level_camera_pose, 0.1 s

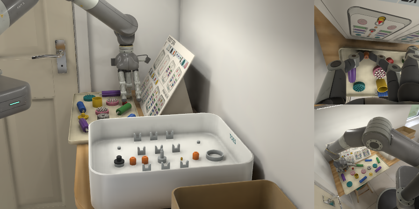R -126 508 1565, 1 100 -5, 21 -5 -98, 12, tips 0 -19 176, 30 112 168, 0 16 177, -30 115 164. Base. Camera 539, 0 34 94, 100 0 0
R469627641501600495521495402012t500500500i500500500m500500500r500500500 B500500500

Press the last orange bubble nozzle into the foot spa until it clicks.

R469622639501600495524495403000t500511496i500497502m500484494r500492505
